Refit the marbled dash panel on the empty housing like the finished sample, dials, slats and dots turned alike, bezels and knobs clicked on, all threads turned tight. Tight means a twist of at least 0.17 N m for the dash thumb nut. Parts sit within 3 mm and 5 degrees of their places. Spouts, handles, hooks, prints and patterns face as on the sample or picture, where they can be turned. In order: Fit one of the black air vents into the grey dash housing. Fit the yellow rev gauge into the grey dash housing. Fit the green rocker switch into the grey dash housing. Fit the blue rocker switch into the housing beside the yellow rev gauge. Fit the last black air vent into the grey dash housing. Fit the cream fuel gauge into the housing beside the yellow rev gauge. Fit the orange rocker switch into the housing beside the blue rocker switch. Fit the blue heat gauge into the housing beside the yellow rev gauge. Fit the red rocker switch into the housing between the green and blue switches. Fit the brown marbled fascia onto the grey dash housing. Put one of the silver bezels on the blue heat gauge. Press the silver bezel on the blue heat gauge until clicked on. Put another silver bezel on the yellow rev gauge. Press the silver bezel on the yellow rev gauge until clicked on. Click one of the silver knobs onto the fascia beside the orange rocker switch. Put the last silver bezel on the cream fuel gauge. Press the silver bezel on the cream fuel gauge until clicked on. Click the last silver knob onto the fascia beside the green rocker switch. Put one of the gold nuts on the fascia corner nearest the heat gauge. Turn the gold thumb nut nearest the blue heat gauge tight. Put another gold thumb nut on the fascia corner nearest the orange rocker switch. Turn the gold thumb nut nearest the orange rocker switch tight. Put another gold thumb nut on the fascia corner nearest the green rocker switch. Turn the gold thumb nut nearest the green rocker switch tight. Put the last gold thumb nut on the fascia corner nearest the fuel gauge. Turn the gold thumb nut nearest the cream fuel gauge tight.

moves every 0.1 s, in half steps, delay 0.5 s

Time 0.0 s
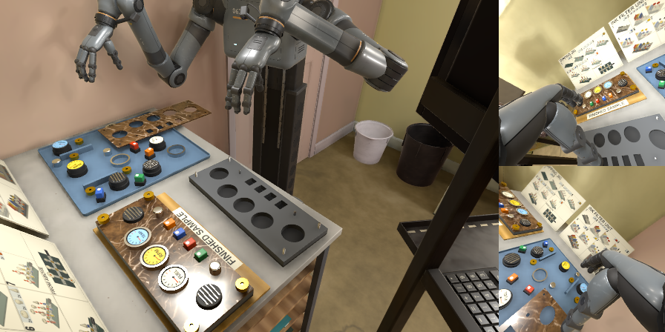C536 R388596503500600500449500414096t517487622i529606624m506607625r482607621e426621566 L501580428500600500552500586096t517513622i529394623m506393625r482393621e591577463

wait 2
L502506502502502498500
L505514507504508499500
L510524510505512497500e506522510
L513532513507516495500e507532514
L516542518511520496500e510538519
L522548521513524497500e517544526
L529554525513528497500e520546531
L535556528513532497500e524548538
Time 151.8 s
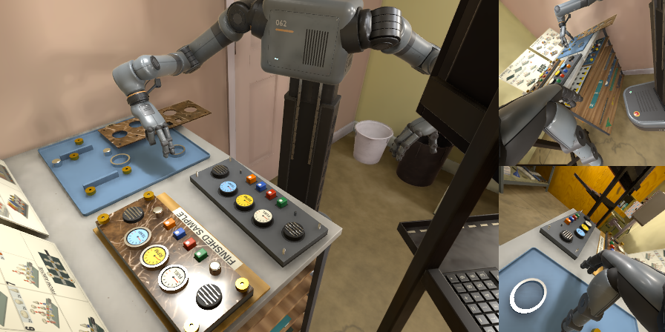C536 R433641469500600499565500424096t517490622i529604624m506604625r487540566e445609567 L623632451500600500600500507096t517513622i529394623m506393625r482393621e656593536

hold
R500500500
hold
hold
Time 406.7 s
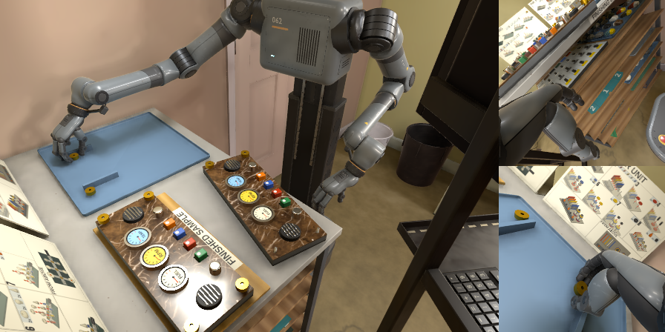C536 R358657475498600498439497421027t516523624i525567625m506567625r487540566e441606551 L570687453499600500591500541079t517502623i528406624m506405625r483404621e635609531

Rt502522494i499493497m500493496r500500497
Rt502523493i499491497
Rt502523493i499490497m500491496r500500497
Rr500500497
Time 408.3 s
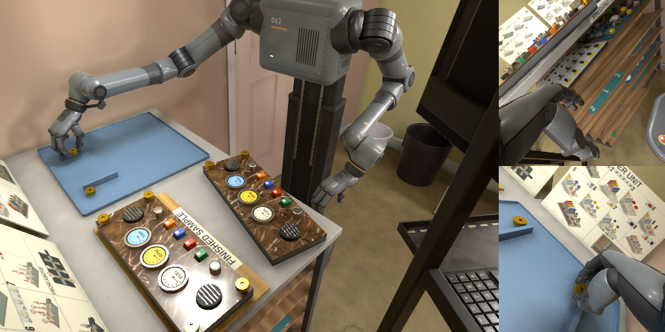C536 R357652474499600498439498421019t516526623i525561625m506562624r487541558e440605552 L569687453500600501591500541079t517502623i528406624m506405625r483404621e635609531

R500492500500500498500
hold
R500500498
hold
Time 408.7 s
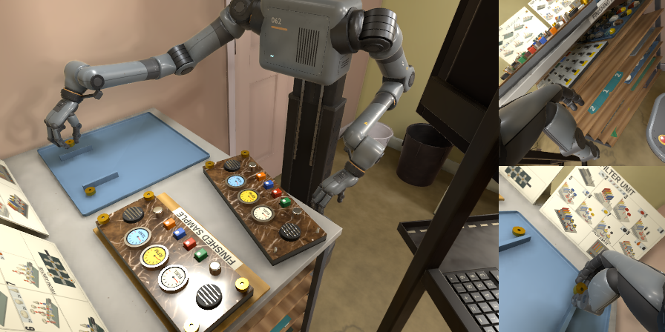C536 R357643474499600499439499421019t516526623i525561625m506562624r487542557e439603553 L569687453500600501591500541079t517502623i528406624m506405625r483404621e635609531

B500500505
B500500515
B500500528
R501500496 B500500539
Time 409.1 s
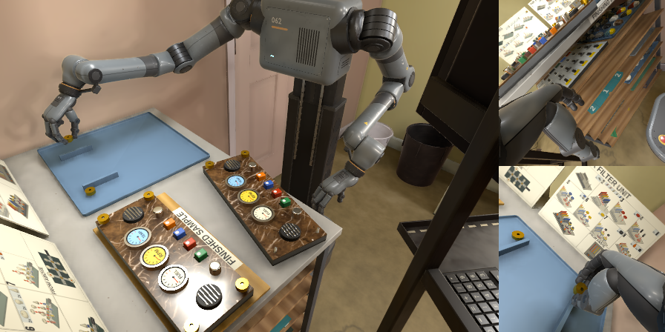C536 R357640475500600500439500421019t516526623i525561625m506562624r487542557e438602553 L569687453500600500591500541079t517502623i528406624m506405625r483404621e635609531

L502500498 B500500548
R503500497 B500500556
L502500500 B500500563
B500500569
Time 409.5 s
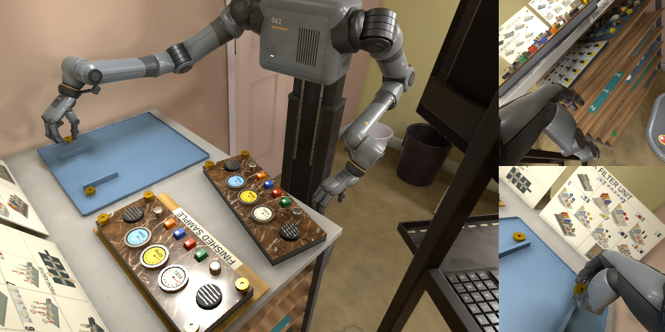C536 R358640472500600499440500420019t516526623i525561625m506562624r487542557e438602551 L570687453500600500591500542079t517502623i528406624m506405625r483404621e635609532

R502498498 B500500575
B500500579
L502500500 B500500581
B500500581
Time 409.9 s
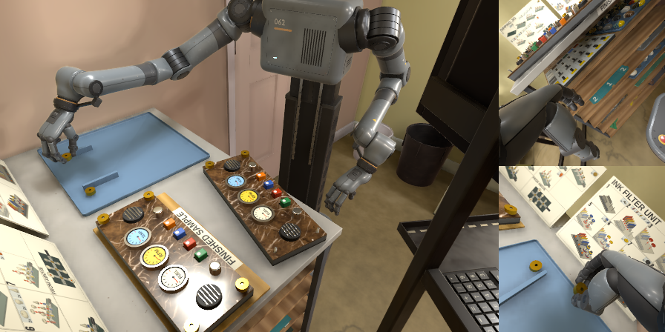C536 R370640445500600499451500413019t516526623i525561625m506562624r487542557e438602535 L582687456500600500584500554079t517502623i528406624m506405625r483404621e635609543

R500500500500500502500 B500500580
B500500578
R500500502 B500500574
B500500568
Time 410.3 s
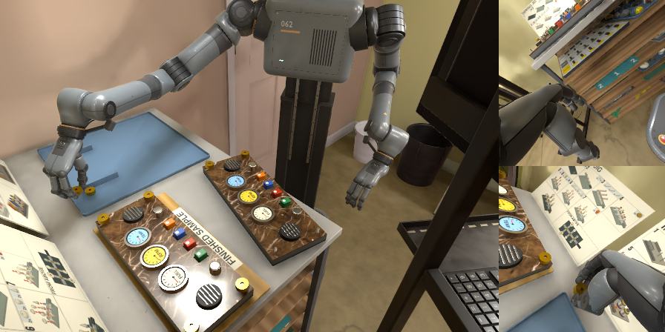C536 R395640407500600500471500404019t516526623i525561625m506562624r487542557e442602509 L600687463499600500570500571079t517502623i528406624m506405625r483404621e633609560

B500500561
R498498502 B500500553
L498500500 B500500545
B500500535
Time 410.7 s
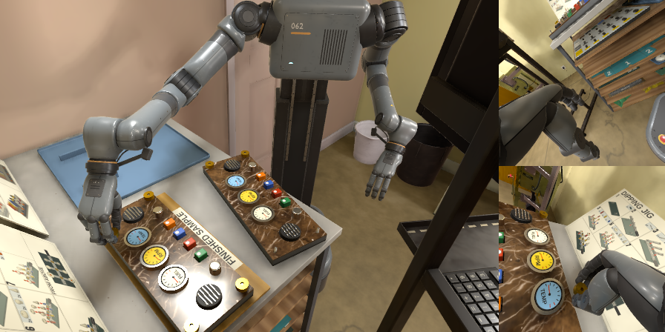C536 R431640372500600499495499400019t516526623i525561625m506562624r487542557e452602483 L617687476499600500552500586079t517502623i528406624m506405625r483404621e626609578

R498500502 B500500524
B500500512
R495500503 L498500500
R496498501
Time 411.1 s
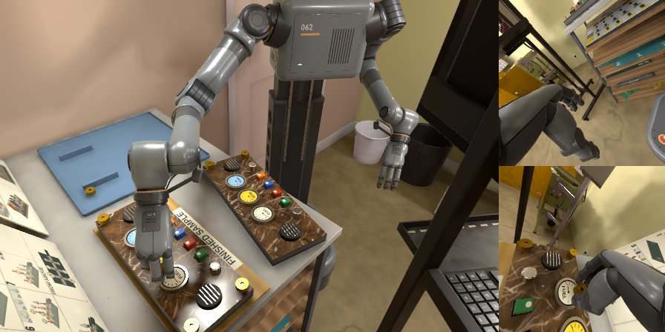C536 R465640352500600499514500401019t516526623i525561625m506562624r487542557e465602465 L628687489499600500535500594079t517502623i528406624m506405625r483404621e617609590

hold
hold
hold
R509500506500494500500
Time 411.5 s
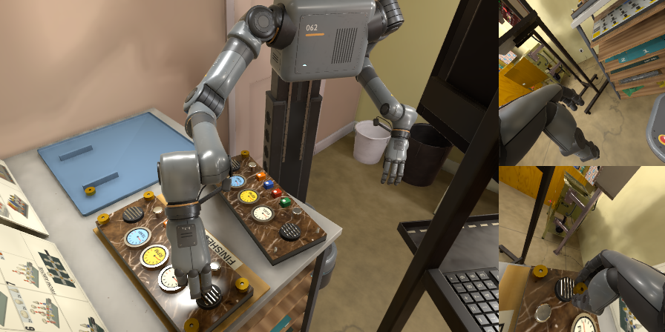C536 R480640346500600499521500402019t516526623i525561625m506562624r487542557e471602458 L632687495499600500527500596079t517502623i528406624m506405625r483404621e613609595

R519500515500484500500
R532500523500474500500
R544500530500466500500
R559502540500456500500
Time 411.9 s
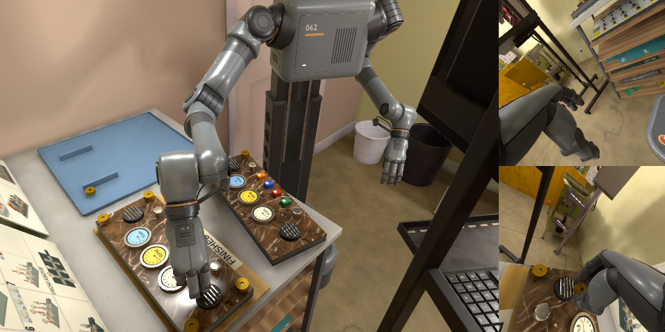C536 R479640346500600499521499402019t516526623i525561625m506561624r487542557e471602458 L631687494499600500527500596079t517502623i528406624m506405625r483404621e613609595

R570502546500446500500
R575502551500442500500
R576502554502440500500
R576502554502440500500
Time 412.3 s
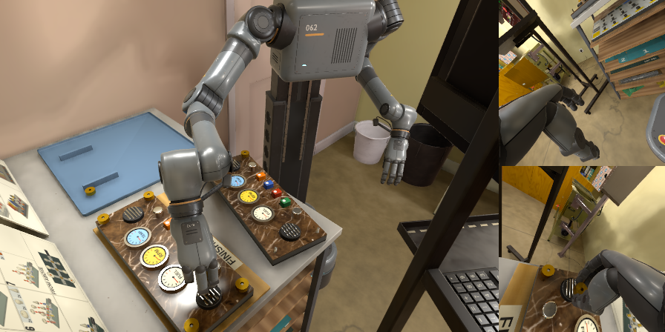C536 R483640349500600499532499405019t516526623i525561625m506561624r487542557e469603460 L631687494499600500527500596079t517502623i528406624m506405625r483404621e613609595

R577500552500440498500
R579502552502440498500
R579502552502440500500
R579502552502440500500
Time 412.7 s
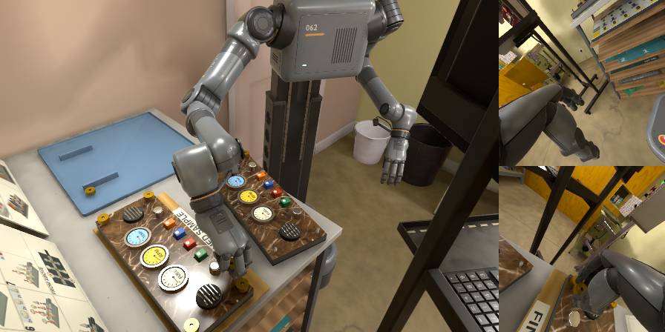C536 R497641358499600498564499423019t516526623i525561625m506562624r487542557e468604463 L631687494499600500527500596079t517502623i528406624m506405625r483404621e613609595

R579502552502442498500
R577502550502442498500
R575502549500442500500
R568502546500448500500
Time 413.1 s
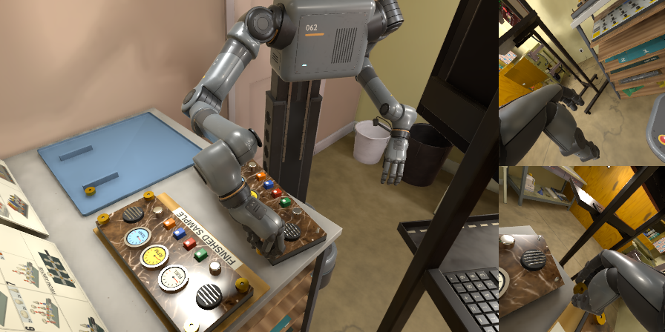C536 R513641370500600499591500458019t516526623i525561625m506561624r487542557e469605463 L631687494499600500527500596079t517502623i528406624m506405625r483404621e613609595

R560502542502454500500
R550502534502462500500
R539506527500470500500
R525510518500480498500
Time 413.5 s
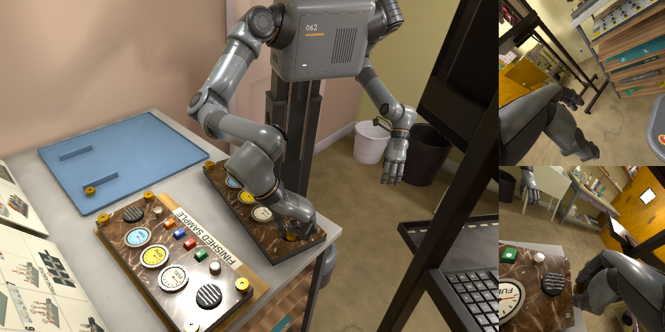C536 R530642381500600500600500501019t516526623i525561625m506562624r487542557e474605459 L631687494499600500527500596079t517502623i528406624m506405625r483404621e613609595

R514514509502488498500
R507510504
hold
R500500500
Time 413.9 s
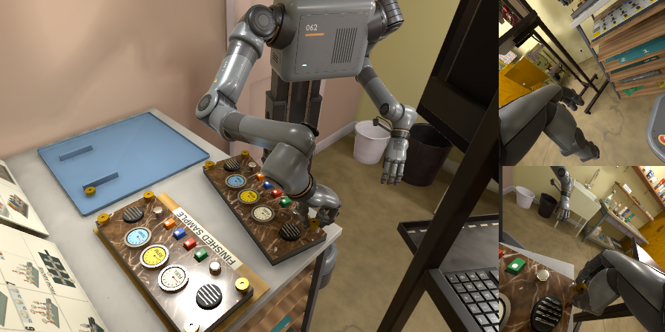C536 R543643390500600500593500536019t516526623i525561625m506561624r487542557e480605455 L632687494499600500527500596079t517502623i528406624m506405625r483404621e613609595

hold
hold
R495508503
R493516505500500498500
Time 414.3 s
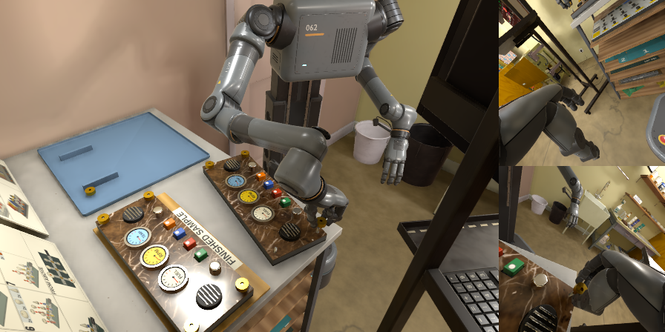C536 R547645392500600500589499546019t516526623i525561625m506562624r487542557e483605454 L631687494499600500527500596079t517502623i528406624m506405625r483404621e613609595

R493516503
R498510500
R502508498
R506510499
R502510500
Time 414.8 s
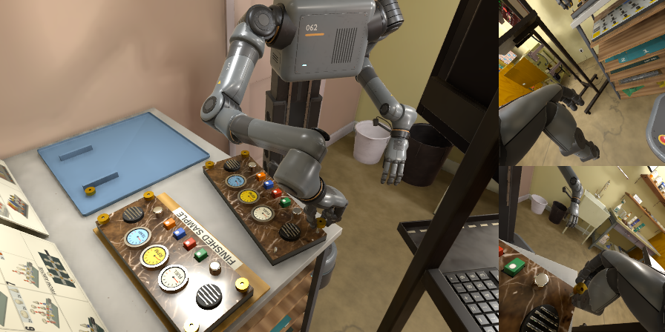C536 R547646393500600501589499545019t516526623i525561625m506561624r487542557e483605454 L632687494499600500527500596079t517502623i528406624m506405625r483404621e613609595

R500506500
hold
hold
R500500500
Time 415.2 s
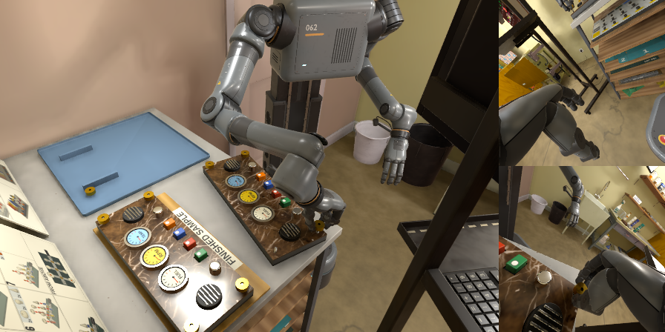C536 R546649393501600501589499545019t516526623i525561625m506562624r487542557e483606455 L631687494499600500527500596079t517502623i528406624m506405625r483404621e613609595

hold
Rt502525492i499487496m500490496r500501500
R500504500500500502500t503532488i499484494m500486494
R502508500500502502500t503533488i499483494
R502508500498516502500i499483493
R502508500500534502500t504533487
